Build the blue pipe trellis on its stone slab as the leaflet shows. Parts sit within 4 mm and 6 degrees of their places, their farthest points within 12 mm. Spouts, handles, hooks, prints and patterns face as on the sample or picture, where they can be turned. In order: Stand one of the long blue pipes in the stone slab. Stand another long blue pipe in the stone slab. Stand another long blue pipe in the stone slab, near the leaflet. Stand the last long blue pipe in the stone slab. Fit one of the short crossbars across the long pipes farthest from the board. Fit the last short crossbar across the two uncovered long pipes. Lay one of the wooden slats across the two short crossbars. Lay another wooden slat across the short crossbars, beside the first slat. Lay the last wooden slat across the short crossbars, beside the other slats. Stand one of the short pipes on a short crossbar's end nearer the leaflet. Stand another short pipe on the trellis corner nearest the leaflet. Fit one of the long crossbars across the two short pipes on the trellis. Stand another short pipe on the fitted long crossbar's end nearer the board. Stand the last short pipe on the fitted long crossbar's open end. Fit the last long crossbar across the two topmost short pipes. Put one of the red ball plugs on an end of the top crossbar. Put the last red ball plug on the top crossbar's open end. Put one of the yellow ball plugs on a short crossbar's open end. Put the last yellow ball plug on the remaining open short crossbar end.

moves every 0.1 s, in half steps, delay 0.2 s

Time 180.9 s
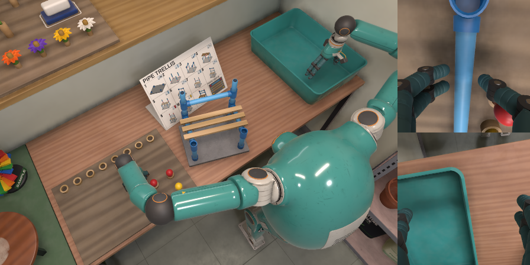C561 R630749466500600501412500453126t500425646i512574647m488574647e698708438 L423806357501600501582499557035t500526645i512475647m488474646e464714303

Lt500492497i500507498m500506498
Lt500482492i500515494m500514495
Lt500471485i500524490m500523491
Li500524490m500522491
Li500523490
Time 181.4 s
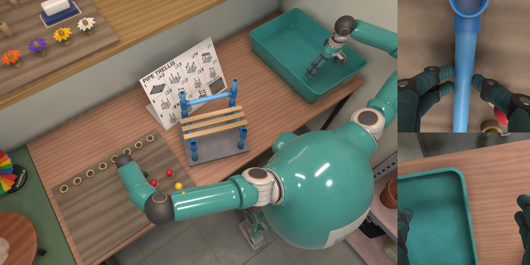C561 R630749466500600501412500453126t500425646i512574647m488574647e698708438 L423806357501600501582499557016t500517644i512483646m488483645e464714303

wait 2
L499488502
L499476502
L500464500
L500456500500498500500
L500440500500492500500
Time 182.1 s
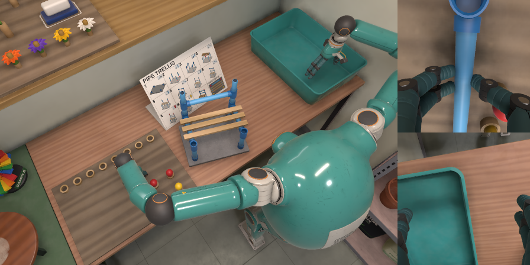C561 R630749466500600501412500453126t500425646i512574647m488574647e698708438 L423803357500600501582499557015t500516644i512483646m488483645e465713302

L500426500498486499500
L502410501498480499500
L500398503500478500500
L503394503500476500500
L512394505500474500500
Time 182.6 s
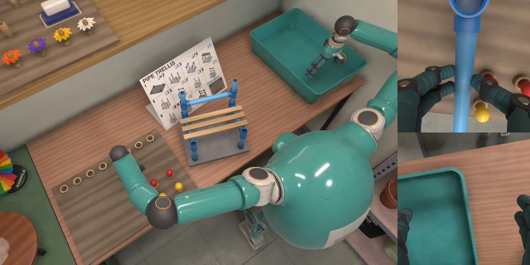C561 R630749466500600501412500453126t500425646i512574647m488574647e698708438 L423783357501600501575499566015t500516644i512483646m488483645e468708298

L537408519500474500500
L560424532500472500500
L578444542498474499500
L587456547498476499500
L590462552500476500500
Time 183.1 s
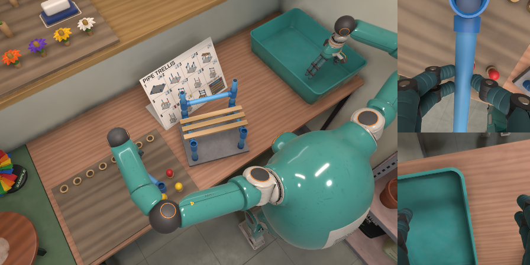C561 R630749466500600501412500453126t500425646i512574647m488574647e698708438 L433758361500600501556499583015t500516644i512483646m488483645e470704296

L587460555501474498500
L584460558501474498500
L580462563500476500500e485496553
L578462569498476499500e484490566
L575458572500476497500
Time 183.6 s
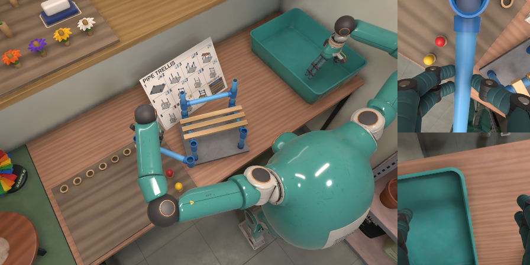C561 R630749466500600501412500453126t500425646i512574647m488574647e698708438 L456747376499600501536499593015t500516644i512483646m488483645e467704304

L571460573500476500500
L569462576500474500500
L565460581500474500500
L559460584500476500500
L555460586501476498500e520474598
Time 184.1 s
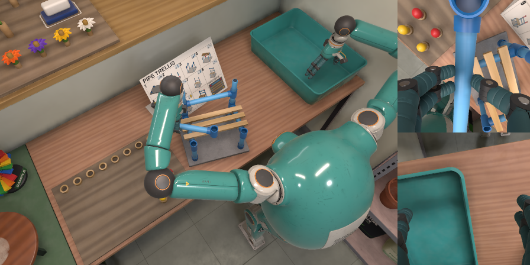C561 R630749466500600501412500453126t500425646i512574647m488574647e698708438 L476736396500600500514500599015t500516644i512483646m488483645e465701328

L552462586501476498500e531462589
L548462590502476501500e544450587
L544466592502476501500e549456586
L538474581502476501500e548464572
L528488568500478500500e543474557
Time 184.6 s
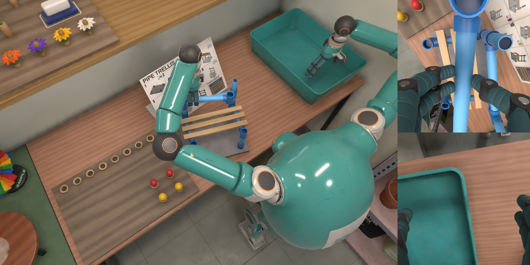C561 R630749466500600500412500453126t500425646i512574647m488574647e698708438 L491726420500600500492500600015t500516644i512483646m488483645e474692354

L517502547500484500500e531484538
L510512528502488501500
L505508512
L502504504501498498500
hold
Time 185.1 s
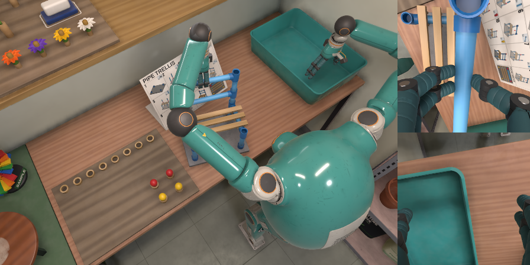C561 R630749466500600501412500453126t500425646i512574647m488574647e698708438 L497724433499600500475500597015t500516644i512483646m488483645e481688363

hold
L500510497497500497500
L501518496495500496500
L500522497
L498520499498500499500
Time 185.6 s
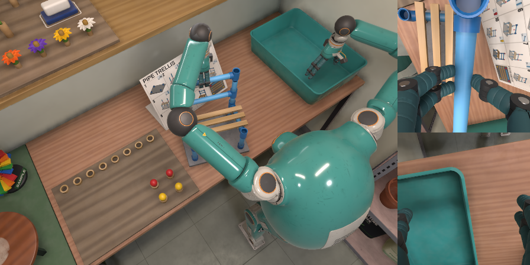C561 R630749466500600501412500453126t500425646i512574647m488574647e698708438 L497726433501600499475502597015t500516644i512483646m488483645e481689364

L500518500
L500516500
L500512500
hold
hold
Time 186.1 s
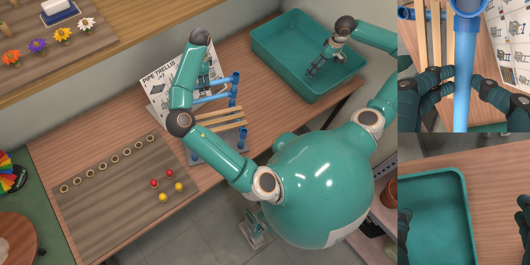C561 R630749466500600501412500453126t500425646i512574647m488574647e698708438 L497731433502600498475503597015t500516644i512483646m488483645e479691363

hold
L500508500
L500516500
L500520500
L500520500
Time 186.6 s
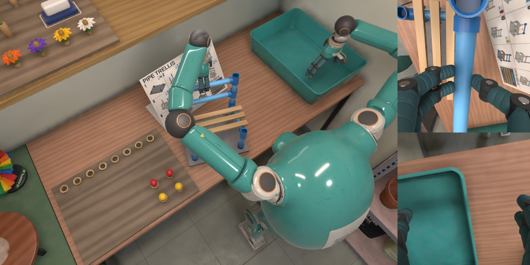C561 R630749466500600501412500453126t500425646i512574647m488574647e698708438 L497733433502600498475503597015t500516644i512483646m488483645e479691363

L500514500
hold
hold
hold
L500506500t500480491i500518493m500517493
L500502500t500493497i500506498m500506498
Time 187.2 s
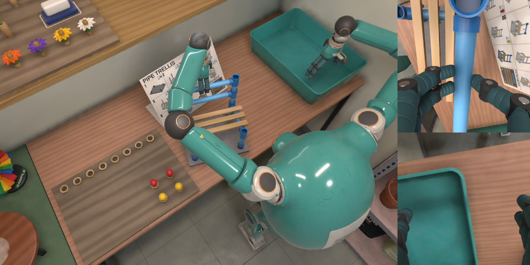C561 R630749466500600500412500453126t500425646i512574647m488574647e698708438 L497734433502600498475502597015t500516644i512483646m488483645e478692363

L500500500t500501500i500499500m500499500
Lt500502500i500498500m500498500
Lt500503500i500497500m500497500
L500500500t500504500i500496500m500496500
L500486500t500512501i500489500m500489501
L500470500t500511501
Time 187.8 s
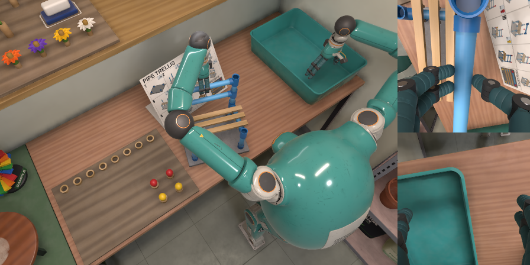C561 R630749466500600501412500453126t500425646i512574647m488574647e698708438 L497734433502600498475503597022t500519644i512480646m488480646e479692363

L502456501
L501450496
L511462472500500503500t500502500
L521482443499500507500
L526510419498500509500
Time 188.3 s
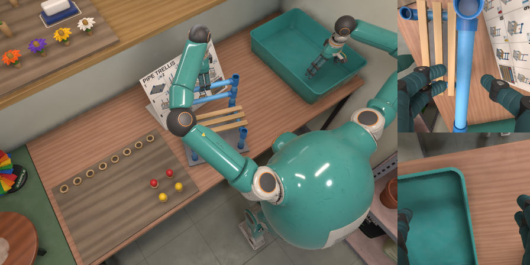C561 R630749466500600501412500453126t500425646i512574647m488574647e698708438 L498724432502600498475503597043t500531645i512470646m488470647e480688362

L527532406499500507500e467498426
L521544404498500506500e468504424
L515548404498500506500e473510425
L505554403498500506500
L494556404498500506500
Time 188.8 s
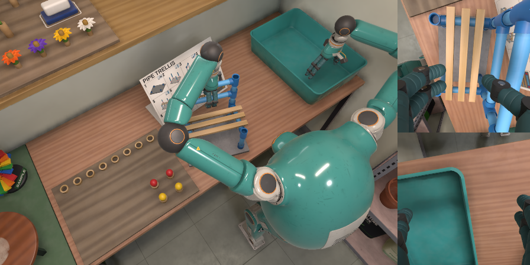C561 R630749466499600501412500453126t500425646i512574647m488574647e698708438 L504730409494600497475501597044t500532645i512470646m488470647e473688343

L479554409498502506500
L466558414496502507500
L451560422496500507500
L439558433496500507500
L427556444496500507500
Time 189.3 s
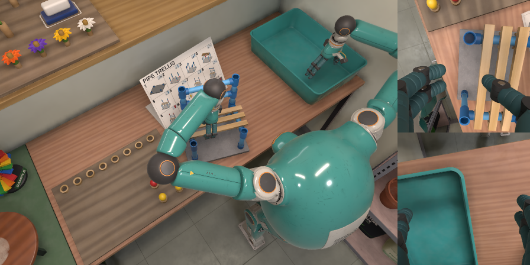C561 R630749466499600501412500453126t500425646i512574647m488574647e698708438 L498746384487599496475501597044t500532645i512470646m488470647e467696320

L419554453499500507500
L412552460499500507500
L409548468498500509500
L406550476498500509500
L410556482498500509500
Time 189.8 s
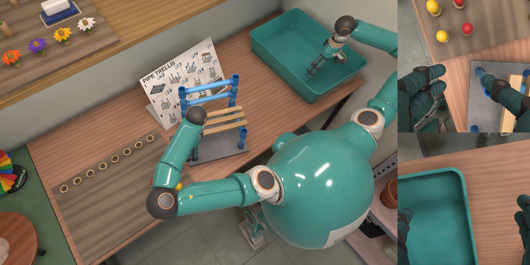C561 R630749466499600501412500453126t500425646i512574647m488574647e698708438 L476761371481598494475501597045t500532645i512470646m488470647e468704301

L431572487499500510500
L456588493499500510500
L479588497499502510500
L494576500
L500558500499500504500
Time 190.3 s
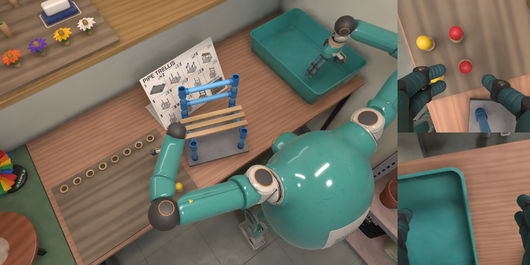C561 R630749466500600501412500453126t500425646i512574647m488574647e698708438 L458780367473596492475501597045t500532645i512470646m488470647e468707299

L500538500
L501520498502500501500
L502506501502500501500
hold
hold
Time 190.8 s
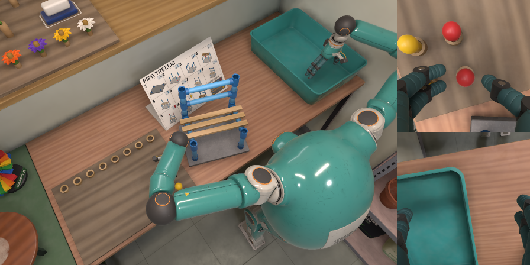C561 R630749466500600501412500453126t500425646i512574647m488574647e698708438 L457791367470595492475500597045t500532645i512470646m488470647e466708302

hold
hold
L503514505
L505530510501500498500
L503542508
L503544503
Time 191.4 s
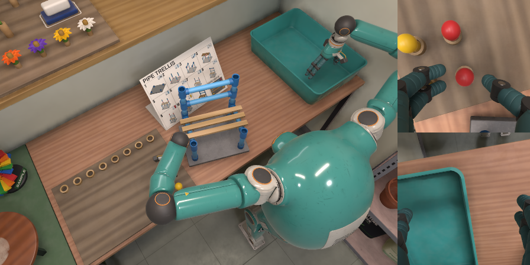C561 R630749466500600501412500453126t500425646i512574647m488574647e698708438 L458794368470595492475500597045t500532645i512470646m488470647e465709304

L503536500
L500524500
L499512502
hold
hold
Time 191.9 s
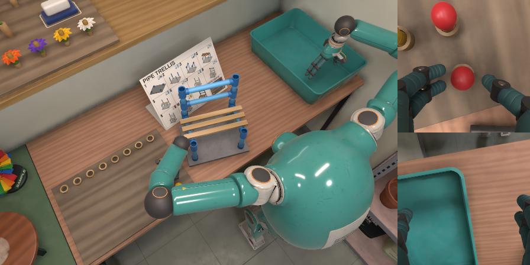C561 R630749466500600501412500453126t500425646i512574647m488574647e698708438 L458803369471595493475500597045t500532645i512470646m488470647e464712308

hold
Lt500492500i500508500m500508500
Lt500489500i500512500m500512500
Lt500489500i500511500m500511500
Lt500493499i500505499m500506499
Lt500484494i500512496m500513495
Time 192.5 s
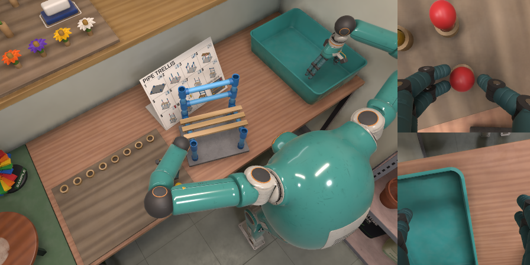C561 R630749466500600501412500453126t500425646i512574647m488574647e698708438 L458803369471595493475500597026t500522645i512479646m488479647e464712308

Lt500474487i500519492m500521491
Lt500474487i500519492m500521491
Lt500474488i500519493m500522492
Lt500476489i500518493m500521492
Lt500481492i500514495m500517494
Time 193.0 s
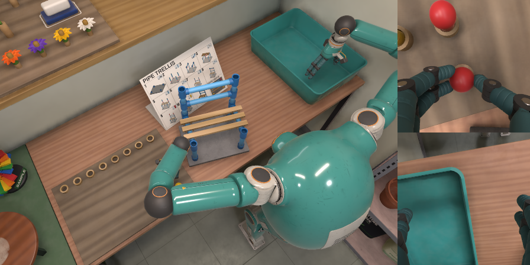C561 R630749466500600501412500453126t500425646i512574647m488574647e698708438 L458803369471595493475500597021t500520644i512482645m488480646e464712308

Lt500481493
L500494500
L500484500i500513496
L500470500
L500460500
L502450501500502500500t500483493i500512496m500516495
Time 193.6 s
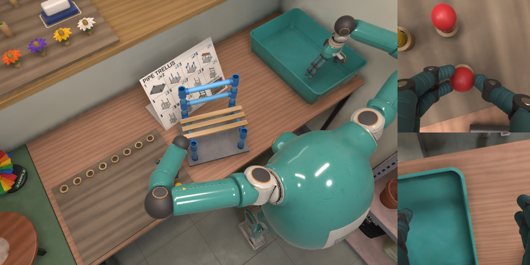C561 R630749466500600501412500453126t500425646i512574647m488574647e698708438 L458799369471595493475499597022t500520645i512482646m488480646e464711306

L502438501500506500500m500515495
L502424501500512500500
L506410502500514500500t500484494i500511496
L515406510500516500500
L527410524500518500500
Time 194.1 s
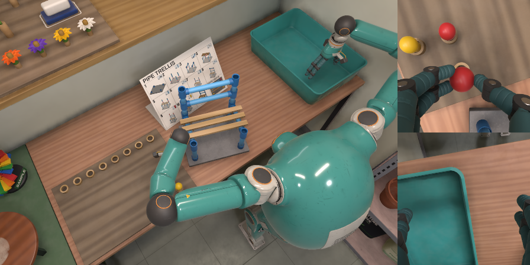C561 R630749466500600501412500453126t500425646i512574647m488574647e698708438 L459780369470595496482499598022t500520645i512482646m488480646e468707299

L541418536498518499500t500481492i500514495m500517494
L548424545497516500500t500479491i500515495m500519493
L550428552499516502500t500478490i500516494
L547430555500516500500t500480492i500514495m500518494e493478563
L543428557500516500500t500485494i500510497m500514495
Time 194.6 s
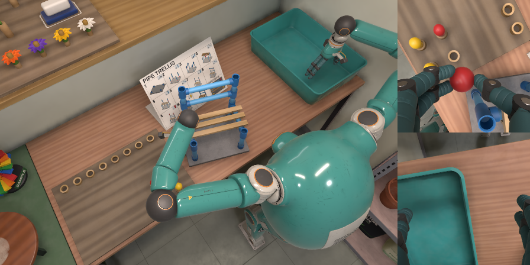C561 R630749466500600500412500453126t500425646i512574647m488574647e698708438 L470758379469595500499500600022t500520645i512482646m488480646e466704307

L538426560500516500500
L531428562500516500500
L524426564500514500500
L518426567500514500500
L513426567500516500500
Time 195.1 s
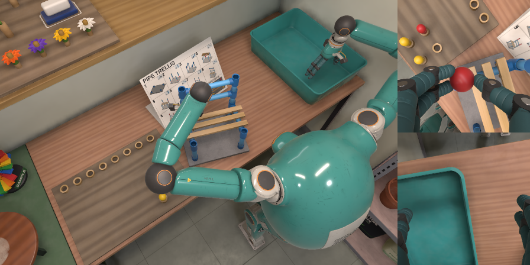C561 R630749466500600501412500453126t500425646i512574647m488574647e698708438 L480738395469595505514500599022t500520645i512482646m488480646e466697326

Re500502500 L506428569500516500500e524462561
Re502502501 L499428571500516500500e532454555
Re502500501 L495428573502516501500e537448549
Re500502503 L489436573502518501500t500483493i500512496m500515495e543450548
L484448566502518501500t500481492i500514495m500517494e537462543
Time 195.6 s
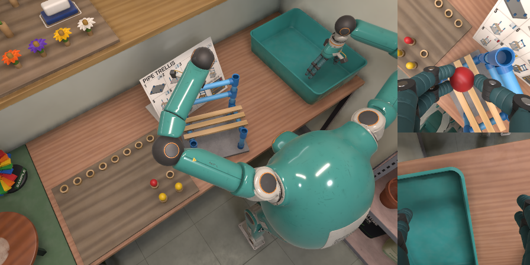C561 R630749466500600500412500453126t500425646i512574647m488574647e698708438 L481718414471595509529500596022t500520645i512482646m488480646e473686343

L482478556502518501500t500479491i500515494m500519493
L487502539502516501500t500481492i500513495m500517494
L493526520502512501500t500484493i500511496m500515494
L498522509502506501500t500486495i500509497m500513496
hold
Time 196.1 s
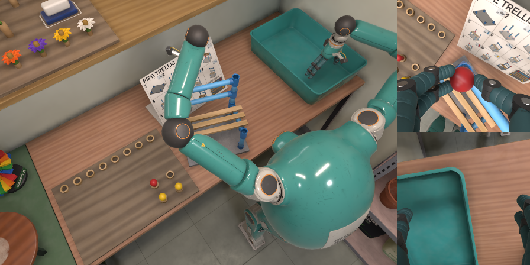C561 R630749466500600500412500453126t500425646i512574647m488574647e698708438 L478714428472595513543500590022t500520645i512482646m488480646e478683351

L500502500t500485494i500510497m500514495
hold
hold
hold
L501508498502500504500
L501514498505502507500
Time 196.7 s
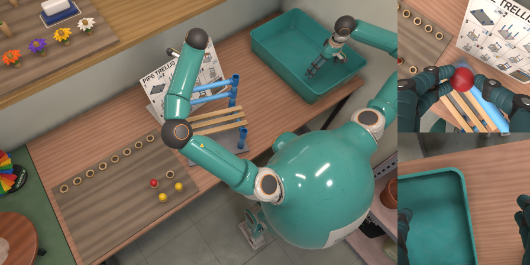C561 R630749466500600501412500453126t500425646i512574647m488574647e698708438 L478715428472595514543500590022t500520645i512482646m488480646e478683351

L501518498
L500518500
L499524502
L499526502
L500518500t500484494
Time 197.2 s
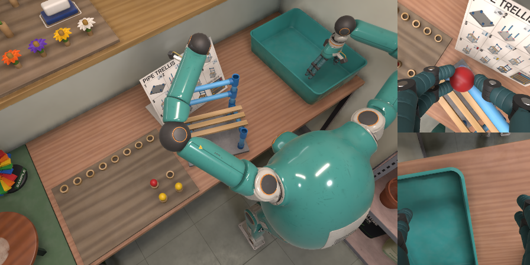C561 R630749466500600501412500453126t500425646i512574647m488574647e698708438 L478719428469594516544499590022t500520645i512482646m488480646e476685349

Lt500481492i500513495m500516494
Lt500479491i500515495m500519493
Lt500478490i500516494
L498508499t500477490m500520493
L497514500
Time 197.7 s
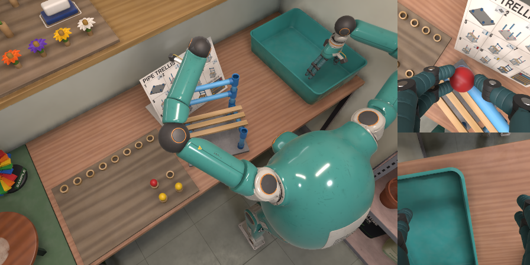C561 R630749466500600500412500453126t500425646i512574647m488574647e698708438 L478721428469594516544499590022t500520645i512482646m488480646e476686349

L497520500
L496524502
L494524500
hold
hold
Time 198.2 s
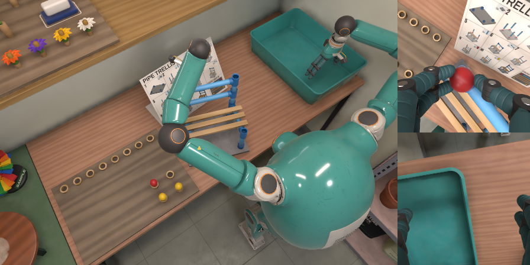C561 R630749466500600500412500453126t500425646i512574647m488574647e698708438 L478724428469594516544499590022t500520645i512482646m488480646e475687349

hold
hold
L499508502t500488496i500508498m500510497
L499502502t500501500i500501500m500501500
L499500502t500502500i500499500m500499500
Lt500502500i500497500m500498500
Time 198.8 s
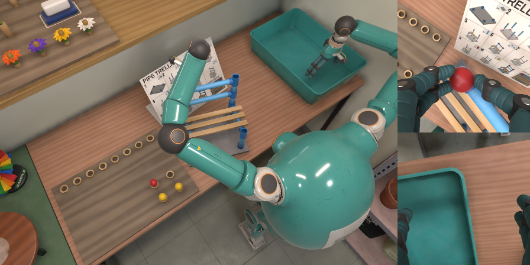C561 R630749466500600500412500453126t500425646i512574647m488574647e698708438 L478724428469594516544499590023t500521645i512481646m488480646e475687349

Lt500503500i500496500m500496500
L500498500t500508500i500491500m500492500
L500486500t500509500i500491500m500492500
L500470500t500506500
L500456500
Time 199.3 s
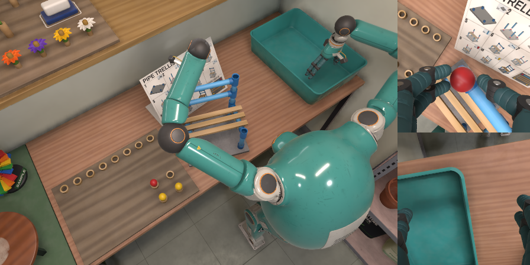C561 R630749466500600501412500453126t500425646i512574647m488574647e698708438 L478723428469594516544499590039t500529645i512473646m488472647e475686349

L503452497
L513470474497498497500
L521498446495498493500
L525528426497500492500e478508440
L529552416497500492500e474514427
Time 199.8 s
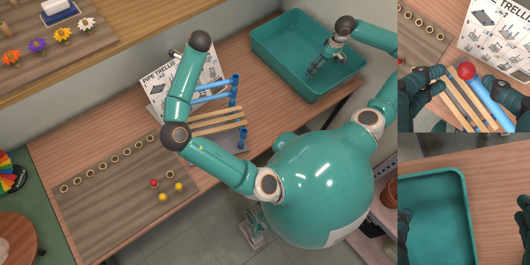C561 R630749466500600500412500453126t500425646i512574647m488574647e698708438 L480714422471595514543500590044t500531645i512470646m488470647e476684346

L526564413495500490500
L519566415495500490500
L512572417495500490500
L506572417495500490500
L496574419495500490500
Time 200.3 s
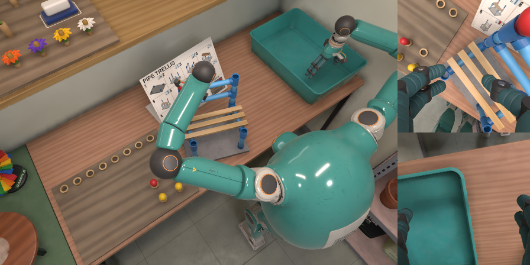C561 R630749466499600500412500453126t500425646i512574647m488574647e698708438 L486731399478597511544499590044t500531645i512470646m488470647e469691325

L487576421495500490500
L478578425494500492500
L470578428495500493500
L459578435497500492500
L449576439497500492500
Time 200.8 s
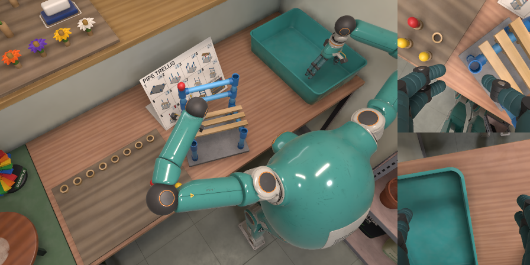C561 R630749466499600500412500453126t500425646i512574647m488574647e698708438 L482752378485599507543500590044t500531645i512470646m488470647e468701302

L440576444495500493500e519528439
L435574450495500493500
L429570456495500493500
L422568461495500493500
L417568467495500493500
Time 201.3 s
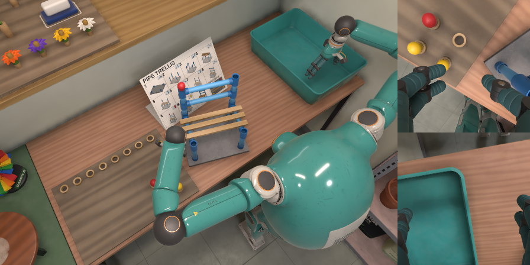C561 R630749466499600501412500453126t500425646i512574647m488574647e698708438 L465772364493600504543500590044t500531645i512470646m488470647e473707287

L416564471495500493500
L425554476497500495500
L436544481498500496500
L455530487
L470520492498500499500
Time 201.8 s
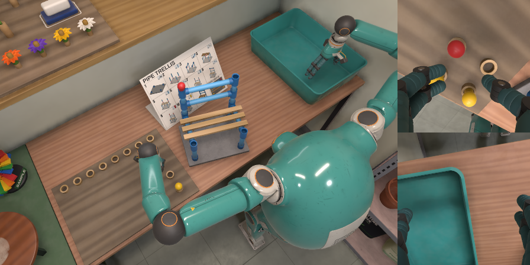C561 R630749466500600501412500453126t500425646i512574647m488574647e698708438 L444788357500600501543500590044t500531645i512470646m488470647e472708290

L484510497
hold
hold
hold
L502516507
L504532511
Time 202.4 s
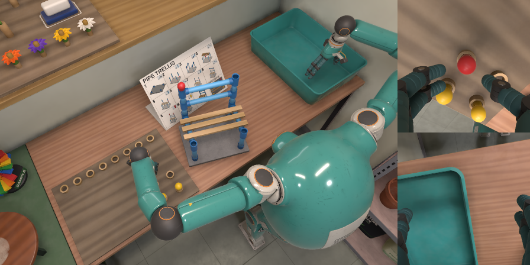C561 R630749466500600501412500453126t500425646i512574647m488574647e698708438 L440791356500600500544500590044t500531645i512470646m488470647e471708292

L502542507
L500542503
L500536500
L500526500
hold
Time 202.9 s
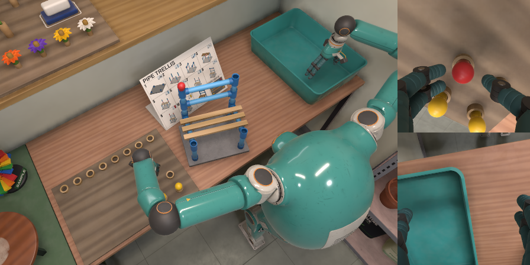C561 R630749466500600500412500453126t500425646i512574647m488574647e698708438 L441800357500600500543500590044t500531645i512470646m488470647e468708297

hold
L500500500
hold
Lt500497500i500504500m500504500
Lt500489500i500511500m500512500
Li500511500m500512500
Lt500499500i500501500m500501500
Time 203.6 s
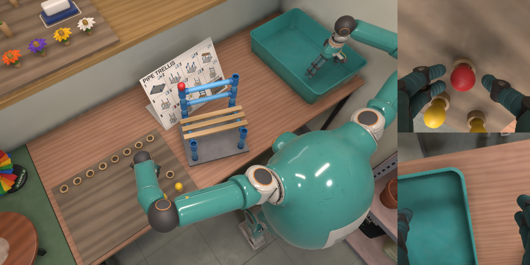C561 R630749466500600501412500453126t500425646i512574647m488574647e698708438 L441803357500600500543500590041t500530645i512472646m488471647e468709297

Lt500493498i500506498m500506498
Lt500482493i500513495m500514495
Lt500471487i500523492m500523491
Lt500473487i500521492m500523491
Lm500523490
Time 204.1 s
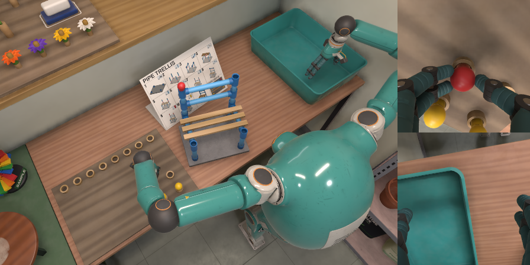C561 R630749466500600501412500453126t500425646i512574647m488574647e698708438 L441803357500600500543500590022t500520644i512481645m488480646e468709297

Lt500474487m500523491
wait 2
L500488500
L500476500
L502464501
L502456501
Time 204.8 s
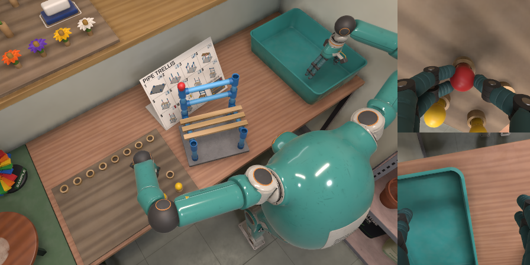C561 R630749466500600500412500453126t500425646i512574647m488574647e698708438 L441801357500600500543500590021t500519644i512482645m488480646e468708296

L505444507
L512434513
L529428528
L547428544
L557432556
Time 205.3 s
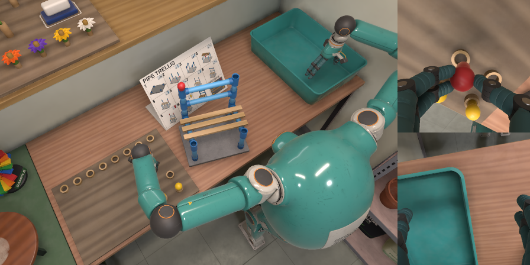C561 R630749466500600501412500453126t500425646i512574647m488574647e698708438 L443786359500600500543500590021t500519644i512482645m488480646e470707293

L562438560
L566442561
L568442562
L565442563501500498500
L565442563e494476556
